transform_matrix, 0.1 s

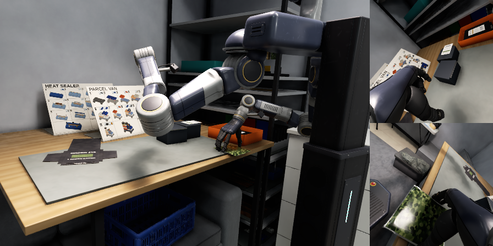R 368 -7 19, 1 2 -100, -20 98 2, 96, tips 15 -19 119, 21 108 123, 3 113 122, -13 108 120, -28 102 104. L 468 327 221, 14 -10 -99, -80 57 -17, 50, tips 15 -2 125, 15 -92 126, 6 -44 74, -10 -41 66, -22 -39 59. Base. Camera -525 741 363, 86 -48 -20, -48 -88 4
right matrix: -0.979 -0.201 0.005 0.368 -0.201 0.979 0.017 -0.007 -0.009 0.015 -1.000 0.019; gripper: 0.096; thumb: 0.015 -0.019 0.119; index: 0.021 0.108 0.123; middle: 0.003 0.113 0.122; ring: -0.013 0.108 0.120; little: -0.028 0.102 0.104
left matrix: -0.579 -0.803 0.143 0.468 -0.815 0.571 -0.097 0.327 -0.004 -0.172 -0.985 0.221; gripper: 0.050; thumb: 0.015 -0.002 0.125; index: 0.015 -0.092 0.126; middle: 0.006 -0.044 0.074; ring: -0.010 -0.041 0.066; little: -0.022 -0.039 0.059
base: 0.000 0.000 0.000

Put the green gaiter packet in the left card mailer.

right matrix: -0.977 -0.212 0.000 0.367 -0.212 0.977 0.001 -0.008 -0.001 0.001 -1.000 0.016; thumb: 0.014 -0.020 0.118; index: 0.021 0.110 0.123; middle: 0.002 0.114 0.122; ring: -0.012 0.110 0.120; little: -0.028 0.103 0.103
left matrix: -0.579 -0.803 0.143 0.469 -0.815 0.571 -0.096 0.327 -0.004 -0.172 -0.985 0.221; index: 0.015 -0.091 0.126; little: -0.021 -0.039 0.059
